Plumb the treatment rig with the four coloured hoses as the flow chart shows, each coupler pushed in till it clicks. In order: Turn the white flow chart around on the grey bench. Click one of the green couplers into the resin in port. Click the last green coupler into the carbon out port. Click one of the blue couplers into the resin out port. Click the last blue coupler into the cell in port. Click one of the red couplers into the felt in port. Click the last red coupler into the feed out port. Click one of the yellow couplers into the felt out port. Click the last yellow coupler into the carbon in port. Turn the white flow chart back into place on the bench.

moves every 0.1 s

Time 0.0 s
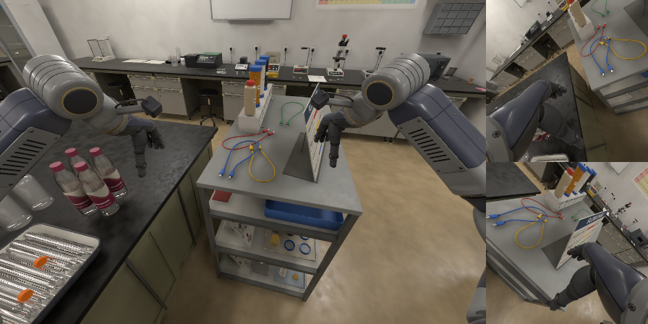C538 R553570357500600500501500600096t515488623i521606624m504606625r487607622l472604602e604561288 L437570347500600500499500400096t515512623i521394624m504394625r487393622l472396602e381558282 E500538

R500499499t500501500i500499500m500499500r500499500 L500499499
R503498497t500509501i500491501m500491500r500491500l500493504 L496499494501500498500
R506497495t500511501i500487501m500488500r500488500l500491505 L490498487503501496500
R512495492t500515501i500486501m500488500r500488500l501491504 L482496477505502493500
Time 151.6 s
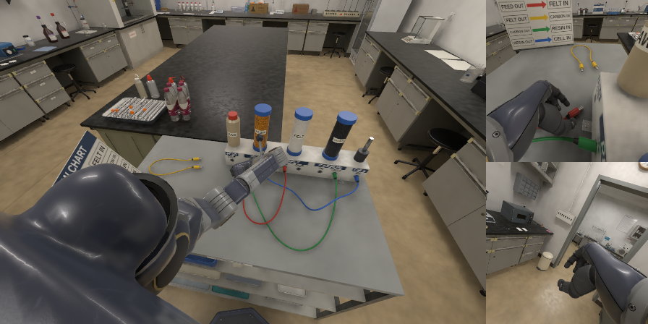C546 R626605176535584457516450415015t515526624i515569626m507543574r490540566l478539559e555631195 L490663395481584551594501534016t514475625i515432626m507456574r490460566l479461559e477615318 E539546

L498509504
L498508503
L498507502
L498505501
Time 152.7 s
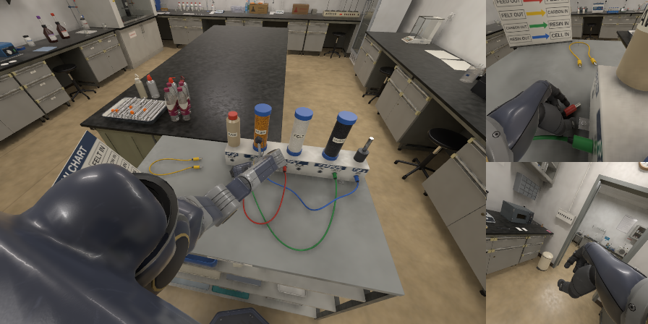C546 R626605176535584458516450415015t515526624i515569626m507543574r490540566l478539559e555631195 L490667397481584551594500534014t515474625i515433626m507456574r490460566l479461559e479613320 E539546

Lt500494500i500506500
Lt500495500i501506500
Lt499495500i501506500
Lt499495500i501507500
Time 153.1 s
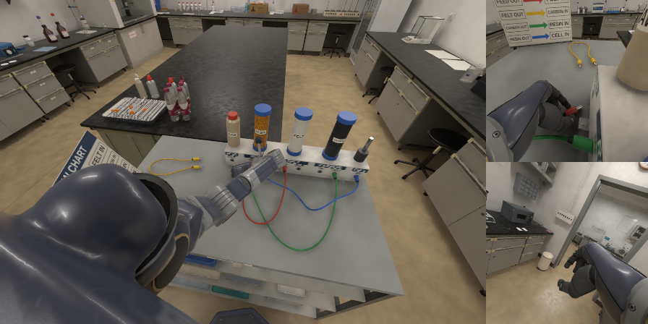C546 R626605176535584457516450415015t515526624i515569626m507543574r490540566l478539559e555631195 L490667397481584551594500534005t516468625i516440626m507456574r490460566l479461559e478613320 E539546

Lt500493498i501507498
Lt501483494i503517493m500500497r500500498l500499498
Lt502473488i505526487r500500497l501500497
Lt501479492i503520491m500500497l501500497
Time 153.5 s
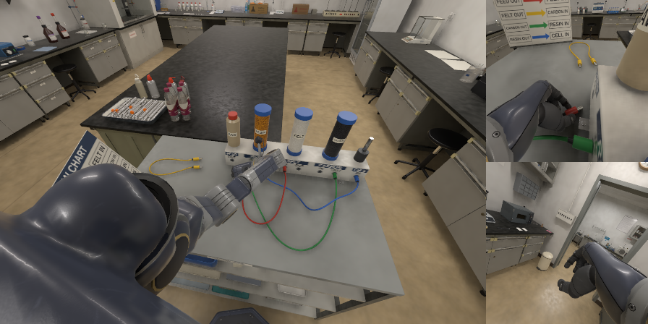C546 R626605176535584458516450415015t515526624i515569626m507543574r490540566l478539559e555631195 L490667397481584551594500534003t516467625i516442626m507456572r490460564l479460558e479613320 E539546

Lt501488496i502512496m500500497r500500497l501499498
Lm500500497r500500497l501500498
Lm500500497l500500498
Li502513495m500500497r500500497l500500498
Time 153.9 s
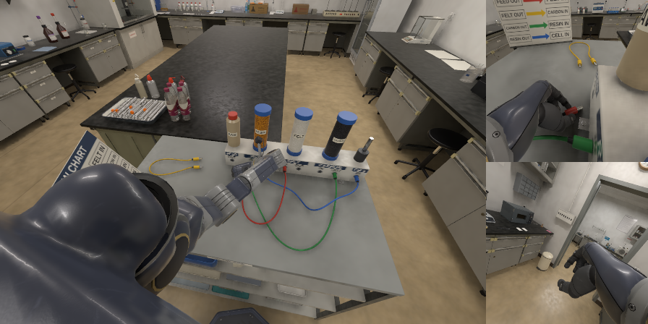C546 R626605176535584457516450415015t515526624i515569626m507543574r490540566l478539559e555631195 L490667397481584551594500534003t516467624i516441626m507456569r490460561l479460555e479613320 E539546

hold
L499497499m500500497r500499497l500499498
L499492499
L499485499i502512496m500500497l500499498
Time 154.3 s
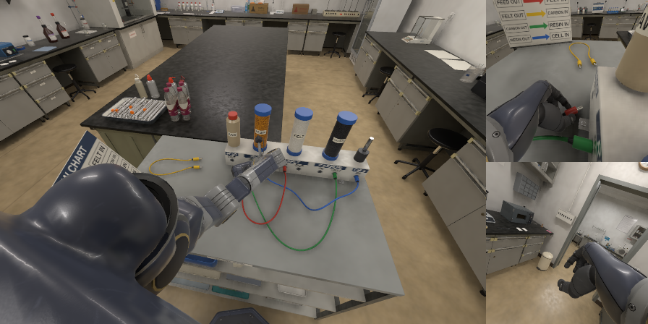C546 R626605176535584457516450415015t515526624i515569626m507543574r490540566l478539559e555631195 L490665396481584551594500534003t516467624i516442625m507456566r490459558l479460553e478614320 E539546

L499478499r499499499
L498474499
L497473498500502499500m500499498r499499499l500499499
L494477496501507498500
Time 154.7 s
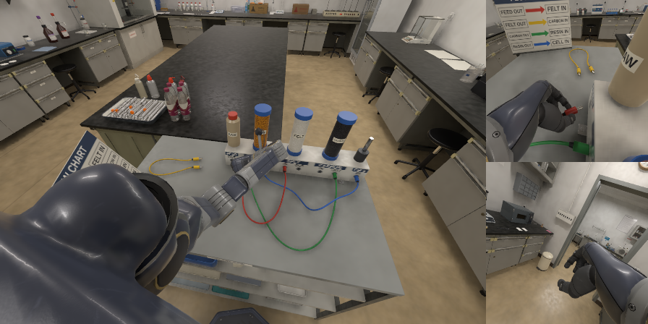C546 R626605176535584457516450415015t515526624i515569626m507543574r490540566l478539559e555631195 L489655396483584551595499532003t516467624i516441626m507456563r490459557l478459551e475615319 E539546

L489483493501512497500t501486496i502514495r500499499
L485490490501518496500t502483494i503517493r500498499
L481496488501523495500t502480493i503519492e464524466
L480500488501525495500t502478491i504522490
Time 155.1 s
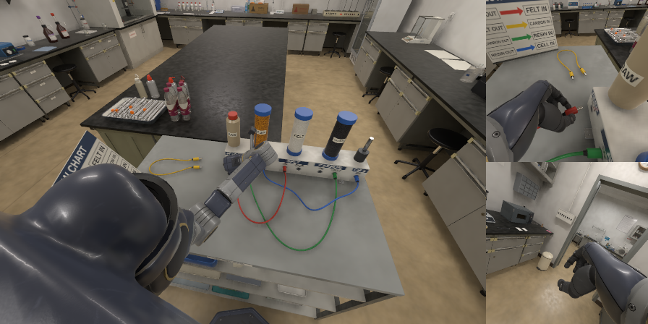C546 R626605176534584457516450415015t515526624i515569626m507543574r490540566l478539559e555631195 L484650393502584554600493506003t516467624i516442625m507455562r490457556l478458551e462624308 E539546

L482502490501524495500t502480493i503519492
L487505496501519496500t501488496i502512496
L492509502501513497500
L496513507501507498500
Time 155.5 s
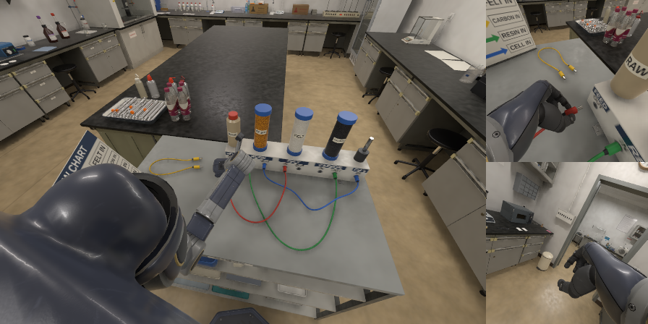C546 R626605177535584458516450415015t515526624i515569626m507543574r490540566l478539559e556631195 L479652391524583551596487477003t516467624i516441626m507455562r490457556l478458551e456630294 E539546

L499514510500503499500
L500513510
L501509507
L500505504
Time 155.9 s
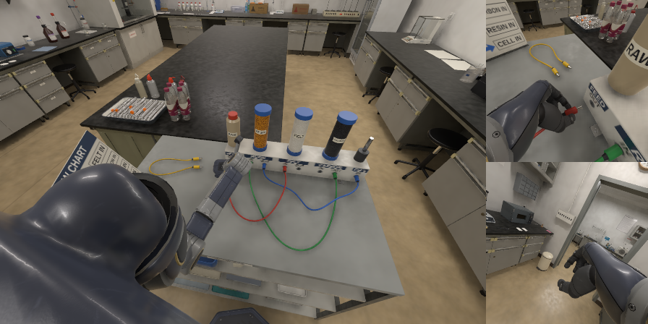C546 R626605177535584457516450415015t515526624i515569626m507543574r490540566l478539559e556631195 L479658395526582550596486474004t516467624i516441626m507455562r490457556l478458551e455629295 E539546

hold
hold
hold
hold
L500500501
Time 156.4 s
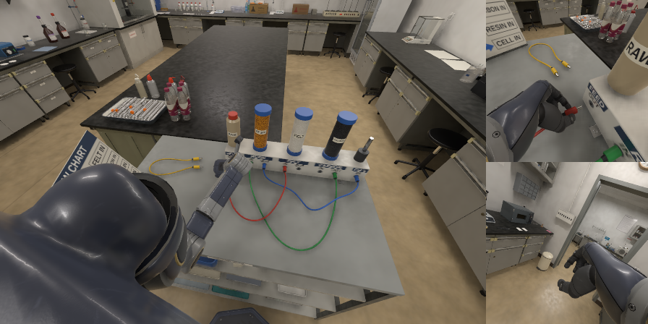C546 R626605177535584457516450415015t515526624i515569626m507543574r490540566l478539559e555631195 L479659396526582551596486474004t516467624i516441626m507455562r490457556l478458551e455629295 E539546

L501500504
L501500507
L501500508499500500500
L501499508
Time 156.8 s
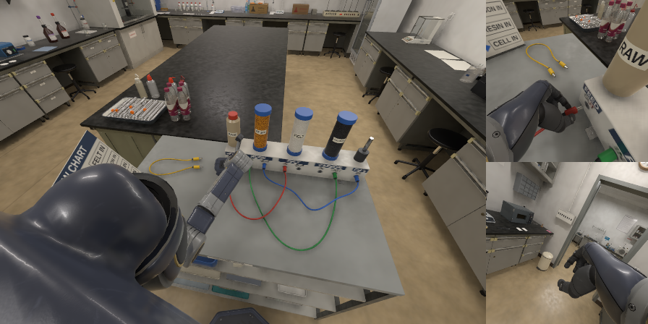C546 R626605177535584457516450415015t515526624i515569626m507543574r490540566l478539559e556631195 L480659399526583550596486475004t516467624i516441626m507455562r490457556l478458551e456628299 E539546

L501499507
L501499506
L500499504
L500499503
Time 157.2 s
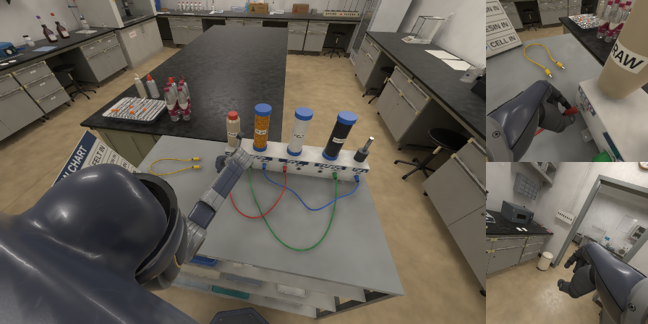C546 R626605176535584457516450415015t515526624i515569626m507543574r490540566l478539559e555631195 L481659402525583550596486475004t516467624i516441626m507455562r490457556l478458551e456627302 E539546

L500500503
L500500502
hold
L500499500
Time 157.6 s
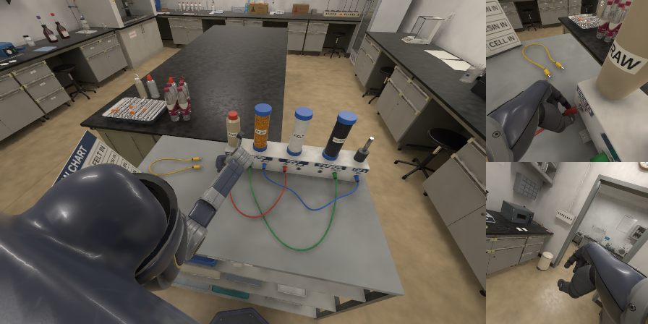C546 R626605177535584458516450415015t515526624i515569626m507543574r490540566l478539559e556631195 L481659403526583550596486475004t516467624i516441626m507455562r490457556l478458551e456626303 E539546

hold
Lt502486496i502514495
Lt503484494i503517493
Lt503478492i504522491m500500501
L500499502t504472488i505527487
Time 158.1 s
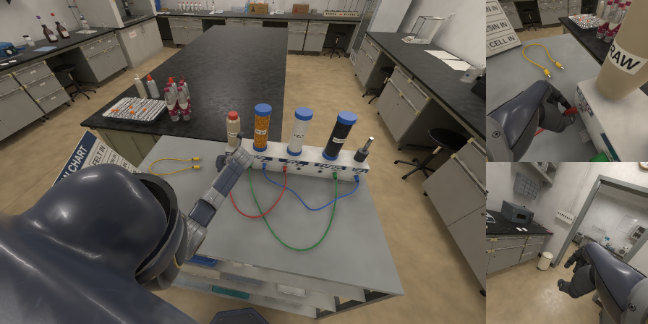C546 R626605177535584458516450415015t515526624i515569626m507543574r490540566l478539559e556631195 L481659403526583550596486475003t516466624i516442625m507455562r490457556l478458551e456626303 E539546

L500499505t504469486i506530484
L501499506t505468485i506532483
L502498506
L502499504
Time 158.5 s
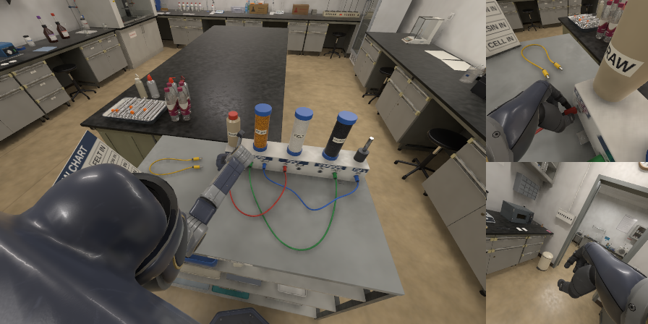C546 R626605177535584458516450415015t515526624i515569626m507543574r490540566l478539559e556631195 L481659405525583550596486475002t515465624i516442625m507455563r490457556l478458551e456625305 E539546

L503499504
hold
hold
hold
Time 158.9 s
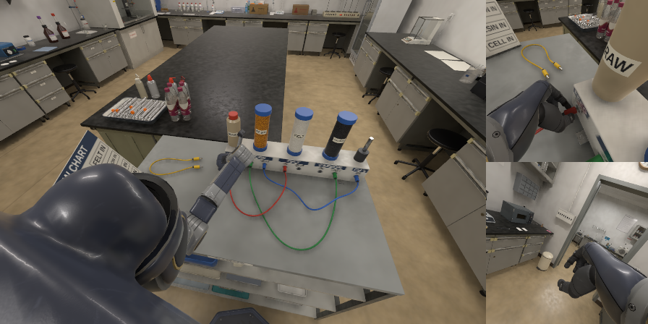C545 R626605177535584458516450415015t515526624i515569626m507543574r490540566l478539559e556631195 L482659405525583549596486475002t515465624i516442625m507455563r490457556l478458551e457625306 E539546

L503499504
L504498506
L505498507501501500500
L506498508
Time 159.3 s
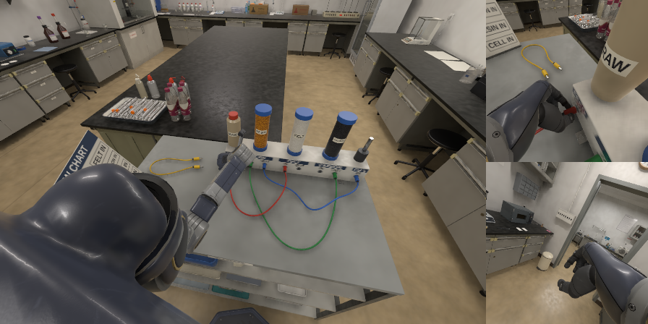C545 R627605177535584458516450415015t515526624i515569626m507543574r490540566l478539559e556631196 L482659406525583549596486476002t515465624i516441625m507455563r490457556l478458551e457625307 E539546

L507498509
L508499510
L509499509
L510498509t505470486
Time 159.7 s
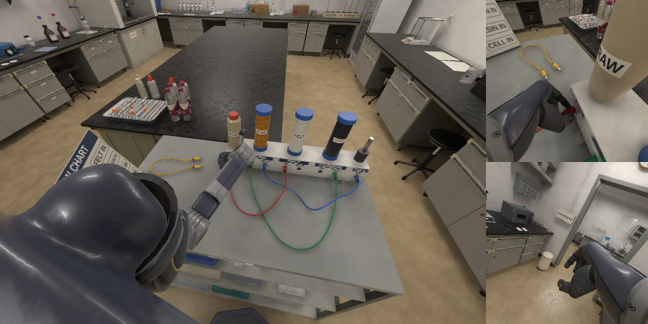C545 R627605177535584458516450415015t515526624i515569626m507543574r490540566l478539559e556631196 L483659407524584549596486476001t514464623i515440626m507455563r490457556l478458551e458624309 E539546

hold
hold
L509499508
hold
Lt505478491i505527488
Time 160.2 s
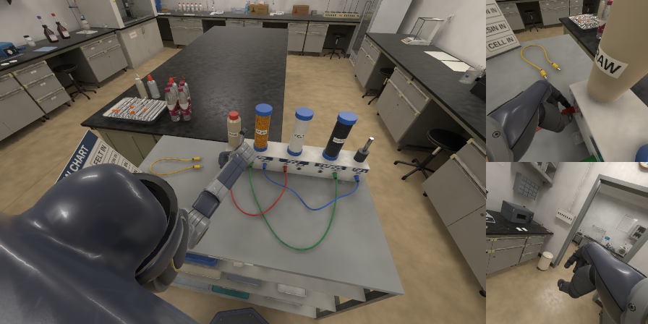C545 R627605177535584458516450415015t515526624i515569626m507543574r490540566l478539559e557631196 L483658408524584549596486476001t512463623i515439626m507455563r490457556l478458551e459624310 E539546

L507499506t502492498i502510497
L506499504t501501500i500499500
L503500502t501503500i500499499e496500500
L500500497t500506500i500500499
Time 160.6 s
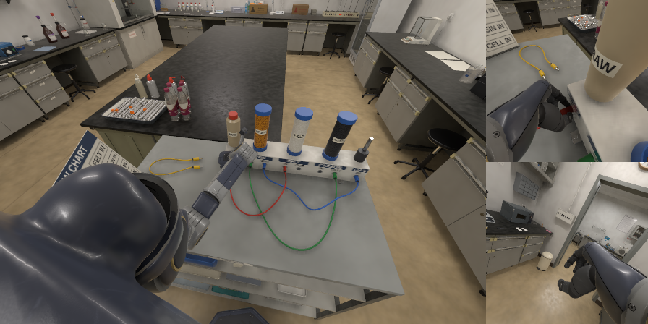C546 R626605177535584457516450415015t515526624i515569626m507543574r490540566l478539559e556631195 L483658407525583550596486475003t513463623i515435626m507455563r490457556l478458551e457624308 E539546

L498498495t500506500i500499499
L497496494t501509501i500497499m500502503r500502504l500502504
L496492493t502507501m500501504r500501503l500501503
L496487493t502506501i500498500m499501508r500502507l501502506
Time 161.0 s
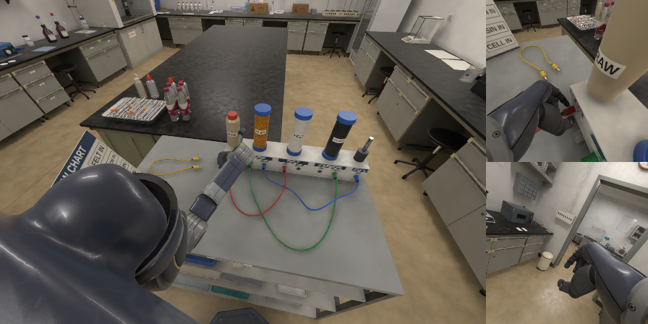C546 R626605176535584457516450415015t515526624i515569626m507543574r490540566l478539559e556631195 L482656405526583550596486474013t513472623i515432625m507456566r490458558l478459553e456625306 E539546

L494482492500501500500r500501504
L491478492500502500500t501502501m500500502r500500504l500500503
L483479496500506501500i500501500m500500502r500500502l500500502
L474484500500512502500m500500502r500500502l500500502
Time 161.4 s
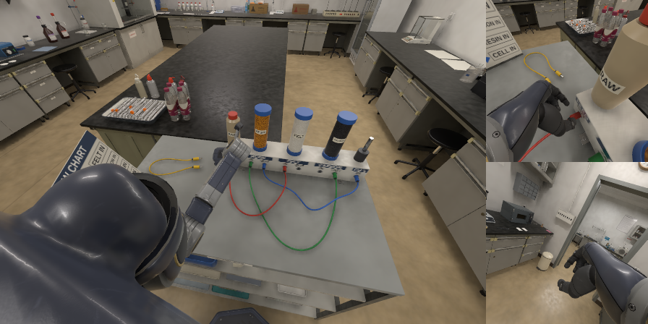C546 R626605176535584457516450415015t515526624i515569626m507543574r490540566l478539559e555631195 L478648403527583549594487470016t515475624i515431625m506457570r490459563l478460557e454626303 E539546

L463490506501520502500l501501502
L453495512502526502500m500500502r500500502e478502485
L447499516502530503500m500500502r500501501e474497491
L444501518503532503500r500501501e471492500
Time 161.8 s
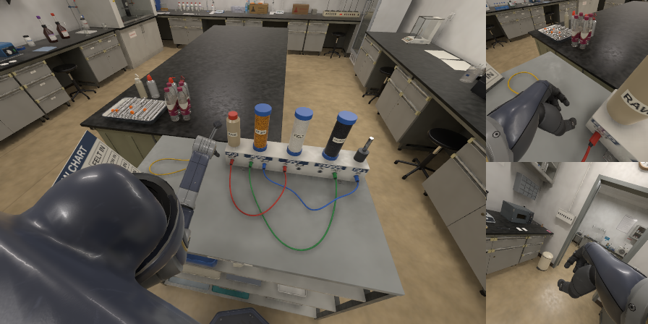C546 R626605177535584458516450415015t515526624i515569626m507543574r490540566l478539559e555631195 L459645407540584537577491437016t515475624i515431625m506457573r490459566l479461559e445626298 E539546

L444501518503531502500
L446501518504531502500
L449502517504529502500
L453503515504526501500
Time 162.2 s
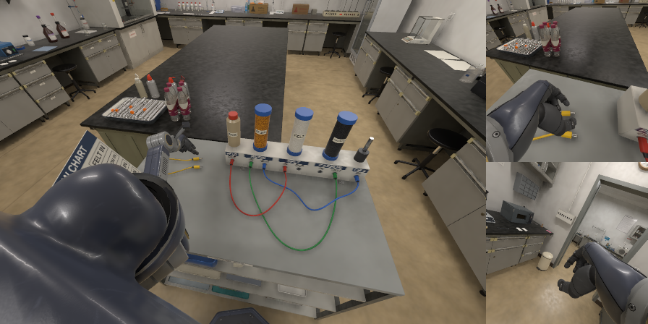C546 R626605177535584457516450415015t515526624i515569626m507543574r490540566l478539559e556631195 L437647415551584519540496409016t515475624i515431625m506457574r490460566l479461559e430618304 E539546

L465506512503521501500
L478511508502515501500
L491515504502508500500
L499516502501503500500
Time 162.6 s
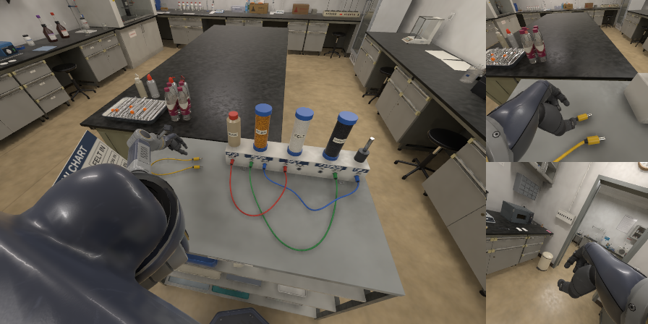C546 R626605177535584457516450415015t515526624i515569626m507543574r490540566l478539559e556631194 L426652419554584509518500402016t515475624i515431625m506457574r490460566l479461559e426608314 E539546

L503514500
L503510499
hold
L500501499
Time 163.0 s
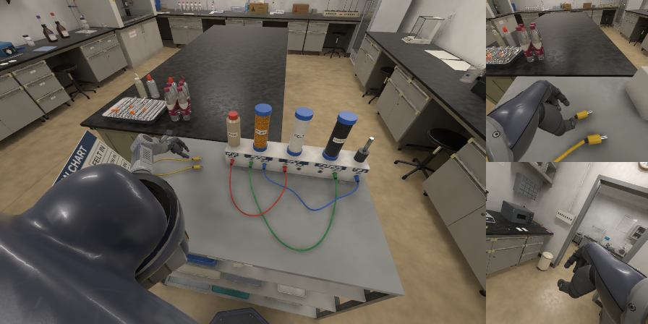C546 R626605177535584457516450415015t515526624i515569626m507543574r490540566l478539559e556631195 L427657419554584509517500401016t515475624i515431625m506457574r490460566l479461559e427608316 E539546

hold
hold
hold
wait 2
L501498498
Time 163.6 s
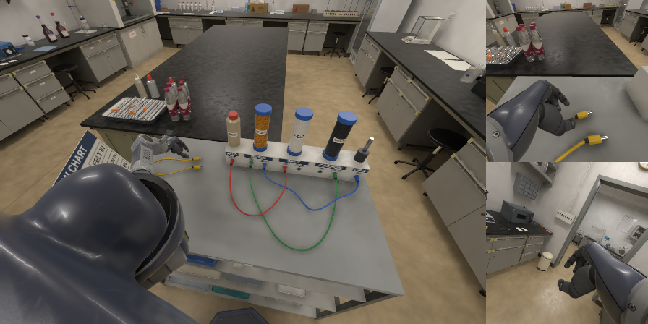C546 R626605177535584457516450415015t515526624i515569626m507543574r490540566l478539559e556631195 L427657419554584509517500401016t515475624i515431625m506457574r490460566l479461559e427608316 E539546

hold
hold
hold
L502501499
L505503499
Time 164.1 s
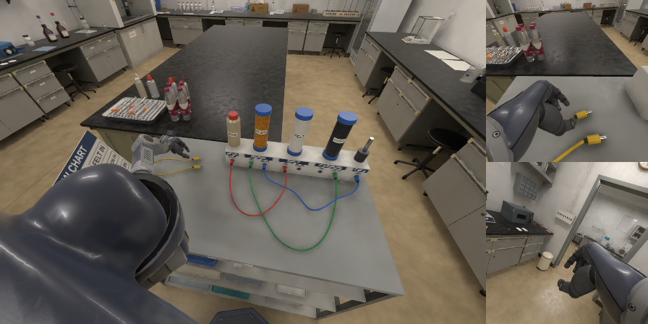C546 R626605177535584457516450415015t515526624i515569626m507543574r490540566l478539559e556631195 L428657419554584509517500401016t515475624i515431625m506457574r490460566l479461559e427608315 E539546

L508505499
L509507499
L510509499
L510510500501501500500
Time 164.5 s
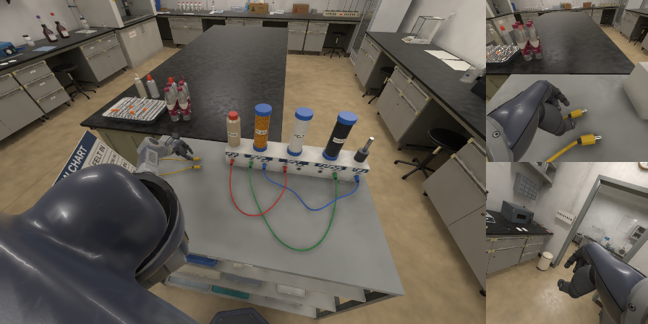C546 R626605177535584457516450415015t515526624i515569626m507543574r490540566l478539559e556631195 L432661419554584509517500401016t515475624i515431625m506457574r490460566l479461559e429609315 E539546

L509510500
L506509499
L504507499
L504506499
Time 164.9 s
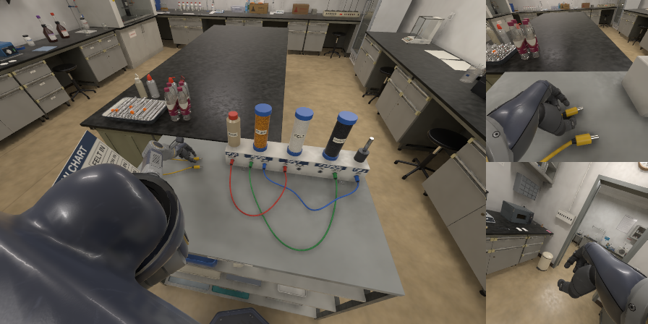C546 R626605177535584457516450415015t515526624i515569626m507543574r490540566l478539559e556631195 L434665420554584509516500401016t515475624i515431625m506457574r490460566l479461559e431610316 E539546

L503504499
L501503499
L500501499
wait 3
Lt500495500i500504500
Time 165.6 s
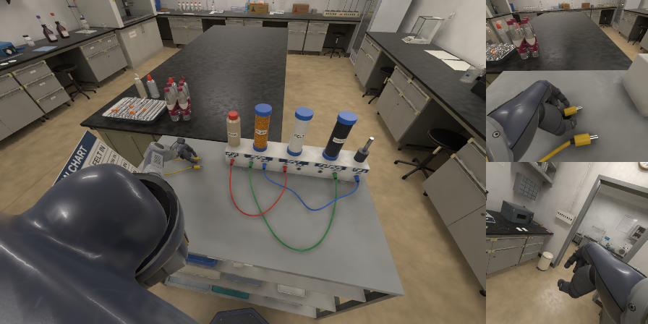C546 R626605177535584457516450415015t515526624i515569626m507543574r490540566l478539559e556631195 L435667420554584509516500401016t515475624i515431625m506457574r490460566l479461559e431610317 E539546

Li500505500
Lt500495500i500505500
Lt499495500i500505500
Lt499496500i500505500
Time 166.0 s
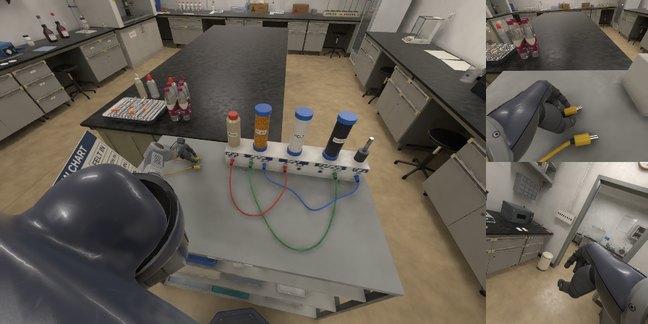C546 R626605177535584457516450415015t515526624i515569626m507543574r490540566l478539559e556631195 L435667420554584509516500401008t516470625i515436626m506457574r490460566l479461559e431610316 E539546

Lt499495500i500505500
Lt500495500i501506500
Lt499499499i500502499
Lt500489496i502512496m500500499r500500499l500500499
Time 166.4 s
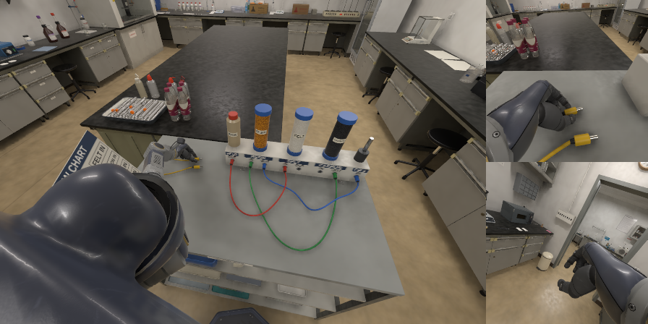C546 R626605177535584457516450415015t515526624i515569626m507543574r490540566l478539559e556631195 L435667420554584509516500401004t516467625i516440626m506457574r490460566l479461559e431610317 E539546

Lt502479492i504520491m500500497r500500497l500500497
Lt501482494i503516494l501500497
Lt501487496i502512496m500500497r500500497
Lm500500497r500500497l501499497
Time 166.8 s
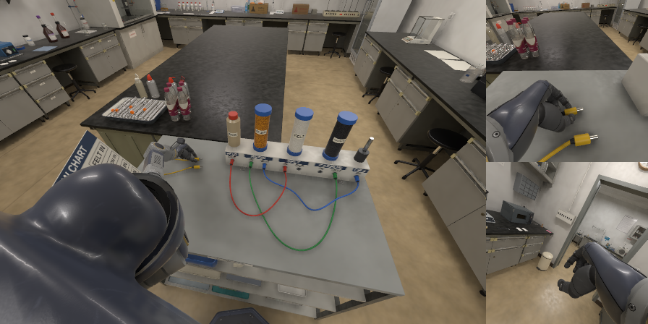C546 R626605177535584457516450415015t515526624i515569626m507543574r490540566l478539559e556631195 L435667420554584509516500401002t516466624i517441625m506457571r490460563l479461557e431610316 E539546

Lm500500497
Li501512496m500500497r500500497
Lm500500497r500499497l500500498
hold
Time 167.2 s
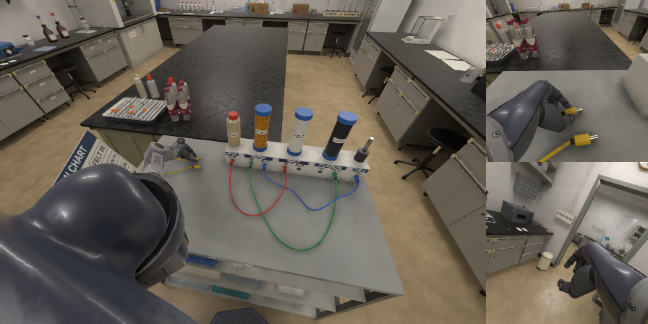C546 R626605177535584457516450415015t515526624i515569626m507543574r490540566l478539559e556631195 L435667420554584509516500401002t515466624i516441625m507457567r490460559l479460553e431610316 E539546

Lm500500497r500499497l500500498
hold
hold
L500494499t502487496m500499498r500499499l500499499
L500488499
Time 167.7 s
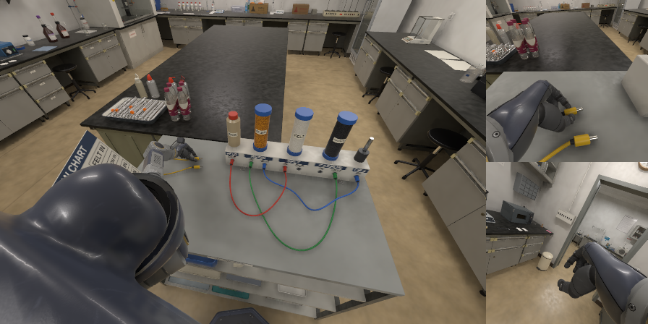C546 R626605176535584457516450415015t515526624i515569626m507543574r490540566l478539559e556631194 L435665420554584509516500401003t516466624i516441625m507456564r490458557l479460551e431610316 E539546

L500481498e493500495
L501475498m500499499r499498499l500499500
L502472496500499500500
L504472492499499500500
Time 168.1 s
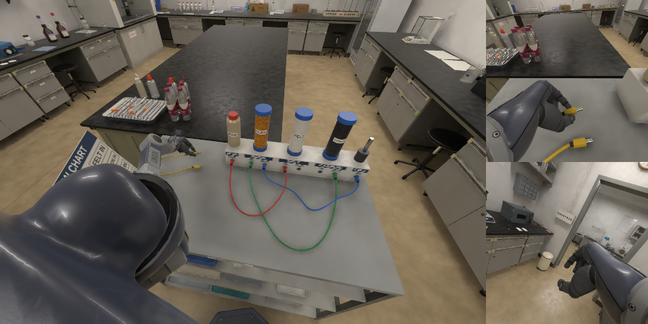C546 R626605176535584457516450415015t515526624i515569626m507543574r490540566l478539559e556631195 L435655419554584509517500401003t516466624i516441625m507455563r490457556l478458551e429611313 E539546

L510474484498498500500t502486495i502513495
L517478476498497499500t502483494i502516494
L523483467498495499500t502481493i503519492
L527485460497494499500t503478492i504521491
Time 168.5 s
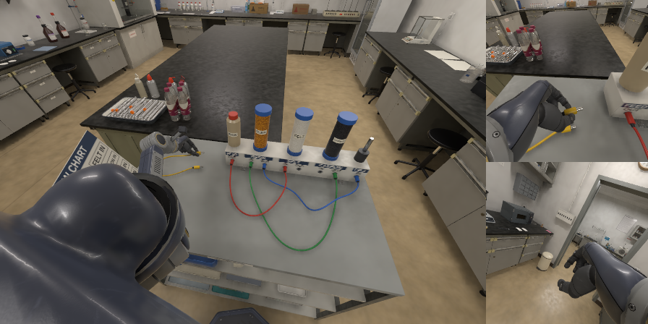C546 R626605177535584457516450415015t515526624i515569626m507543574r490540566l478539559e556631195 L443646407553584510524497403003t516466624i516441625m507455563r490457556l478458551e430618303 E539546

L529487457497494499500t503476490i504524489e516522466
L530488456497494499500t504473489i505526488e519520467
L530488456496493499500
L530488457496493499500i502526487
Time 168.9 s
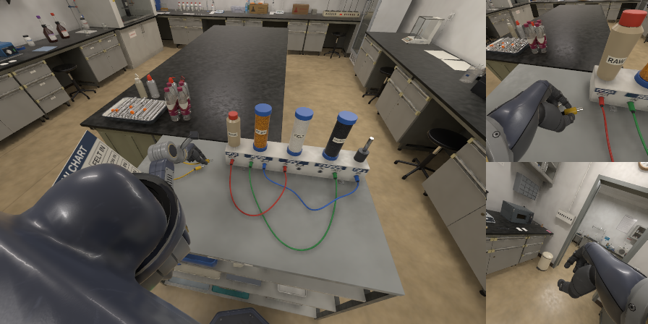C546 R626605177535584457516450415015t515526624i515569626m507543574r490540566l478539559e556631195 L456640389553584513534492406002t516465624i516441625m507455563r490457556l478458551e439628288 E539546

L532490460496493498500
L535492463496493498500
L540494470495492498500
L545496477495490498500
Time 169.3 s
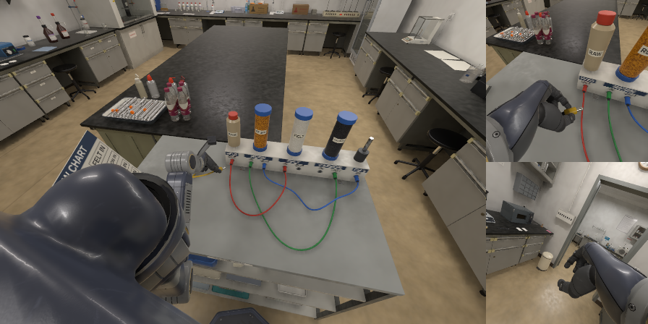C546 R626605177535584457516450415015t515526624i515569626m507543574r490540566l478539559e556631195 L473637374553583515546486412002t516465624i516442625m507455563r490457556l478458551e452632277 E539546

L549499482495489498500
L551500485494489497500
L551500487494488496500e493498515
L550500487495487496500e491497524
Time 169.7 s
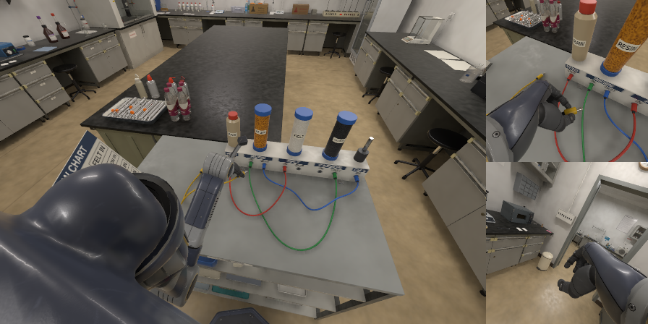C546 R626605177535584457516450415015t515526624i515569626m507543574r490540566l478539559e555631195 L495637368554582518561477424002t516465624i516442625m507455563r490457556l478458551e453632278 E539546

L550501488495487496500e494495532
L551501489495487496500e500492540
L550503493495486495500e507489544
L550506497495484493500e516488544
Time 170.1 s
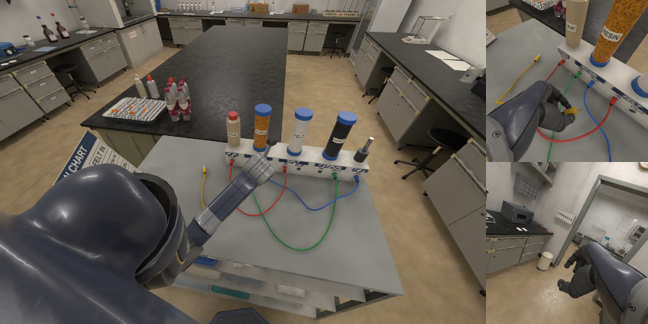C546 R626605177535584458516450415015t515526624i515569626m507543574r490540566l478539559e555631195 L518638364555580524573468440002t516465624i516442625m507455563r490457556l478458551e454629295 E539546

L549510503495482492500
L548513508495481492500
L547515511495480491500
L546516513495479490500
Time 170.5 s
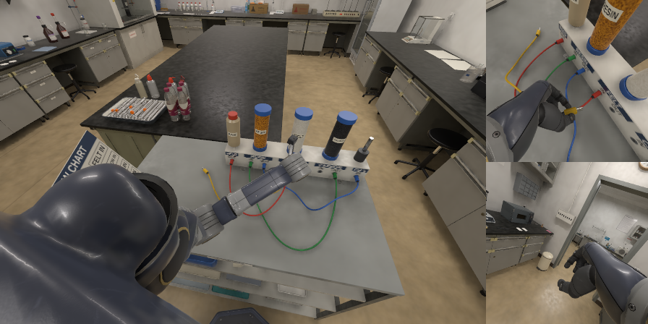C546 R626605177535584457516450415015t515526624i515569626m507543574r490540566l478539559e555631195 L540644369555576535583455467002t516465624i516442625m507455563r490457556l478458551e467623310 E539546

L542516513496481491500
L537516513497483492500e533482514
L528517514498487494500
L517517514499492496500
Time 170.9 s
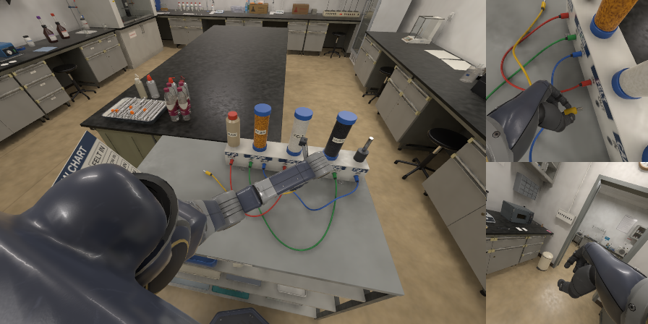C546 R626605176534584458516450415015t515526624i515569626m507543574r490540566l478539559e555631195 L555652375553572545583446489002t516465624i516442625m507455563r490457556l478458551e482615316 E539546

L508517514500497497500
L503515513500499498500
L500511510
L500507506
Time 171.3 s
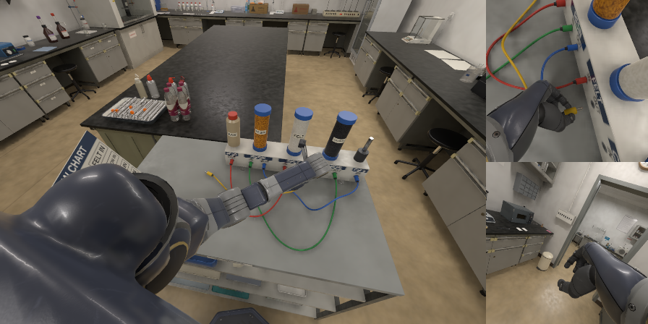C546 R626605176535584458516450415015t515526624i515569626m507543574r490540566l478539559e555631195 L557658380553571546583444491002t516465624i516442625m507455563r490457556l478458551e486613317 E539546

L499503503t504480493i503518493
Lt503488496i501511496l500500499
hold
hold
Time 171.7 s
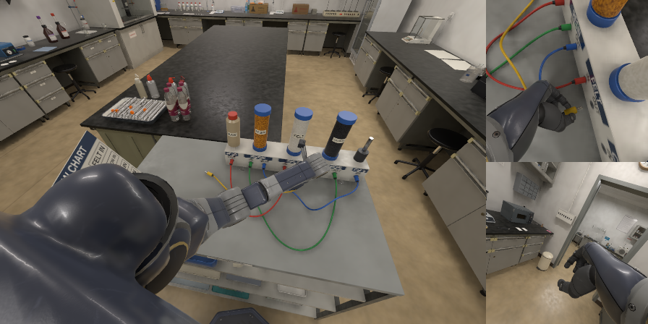C546 R626605176534584458516450415015t515526624i515569626m507543574r490540566l478539559e555631195 L557659381553571545582444491003t517466624i516441625m507455563r490457556l478458550e486613317 E539546

hold
hold
L498500500
hold
